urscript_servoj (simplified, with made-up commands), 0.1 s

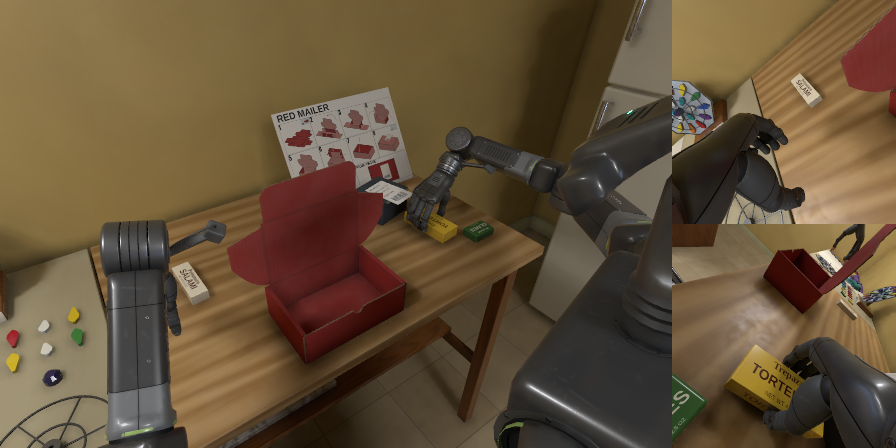R joints 83 54 -71 54 120 -91 -89, 538 -388 869, 0 7 -100, 3 100 7, 52, tips 16 10 125, 20 77 126, 4 77 125, -13 77 122, -28 90 109. L joints 75 42 -36 89 56 -96 19, 589 292 993, -7 1 -100, -99 14 7, 61, tips 15 -9 125, 21 -84 125, 4 -85 125, -13 -86 121, -28 -88 109. Torso joints 220. Base. Camera 52 409 1496, 60 -56 -57, -69 -72 -2
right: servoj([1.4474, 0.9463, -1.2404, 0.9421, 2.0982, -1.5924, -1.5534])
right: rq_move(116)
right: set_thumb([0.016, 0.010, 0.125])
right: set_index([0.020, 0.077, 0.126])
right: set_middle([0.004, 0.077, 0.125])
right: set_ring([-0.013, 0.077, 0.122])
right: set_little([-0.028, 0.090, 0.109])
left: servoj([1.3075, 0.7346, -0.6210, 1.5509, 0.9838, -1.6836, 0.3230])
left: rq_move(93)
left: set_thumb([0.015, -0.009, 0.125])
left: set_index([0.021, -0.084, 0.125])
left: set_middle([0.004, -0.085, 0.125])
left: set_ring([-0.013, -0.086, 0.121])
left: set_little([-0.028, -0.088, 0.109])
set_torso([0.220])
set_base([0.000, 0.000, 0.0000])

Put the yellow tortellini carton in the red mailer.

right: servoj([1.4757, 0.9527, -1.2286, 0.9556, 2.0933, -1.6201, -1.5223])
right: rq_move(156)
right: set_thumb([0.016, 0.028, 0.123])
right: set_index([0.020, 0.067, 0.124])
right: set_middle([0.004, 0.071, 0.124])
right: set_ring([-0.012, 0.074, 0.121])
left: rq_move(94)
left: set_thumb([0.015, -0.009, 0.124])
left: set_index([0.021, -0.085, 0.125])
left: set_middle([0.004, -0.084, 0.125])
set_base([0.000, 0.000, -0.0001])
